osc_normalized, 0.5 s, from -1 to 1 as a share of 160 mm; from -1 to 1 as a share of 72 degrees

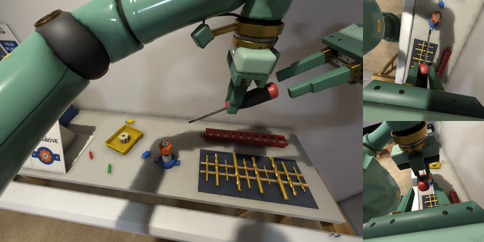R 412 -165 394, 0 83 -56, 100 1 1, 48. L 412 -72 336, 1 2 -100, 100 0 1, 26. Base. Camera 146 7 525, 72 9 -69, 12 -99 0

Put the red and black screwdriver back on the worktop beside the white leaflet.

[0.000, 0.002, 0.000, 0.000, 0.000, 0.000, 0.13, -0.001, 0.001, 0.000, 0.000, 0.000, 0.000, 1.00, 0.008, -0.197, -0.019]
